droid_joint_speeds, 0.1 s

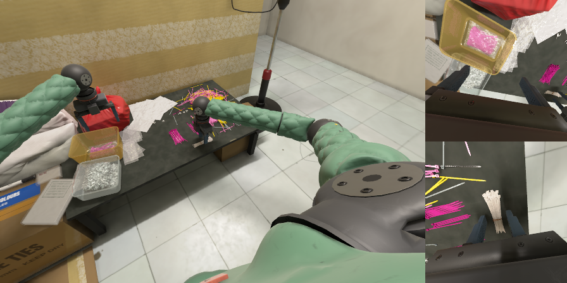R joints 39 51 -51 99 60 -89 -52, 736 -371 30, 0 1 -100, -100 1 0, 44. L joints 70 22 -70 80 69 -98 54, 887 29 212, 0 0 -100, 0 -100 0, 110. Torso joints 256. Camera 128 -45 744, 58 -37 -73, -53 -85 0

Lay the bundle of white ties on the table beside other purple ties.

[0.09, 0.11, 0.10, 0.30, 0.15, -0.25, 0.15, 0.46, 0.00, 0.00, 0.00, 0.00, 0.00, 0.00, 0.00, 0.00, -0.001]
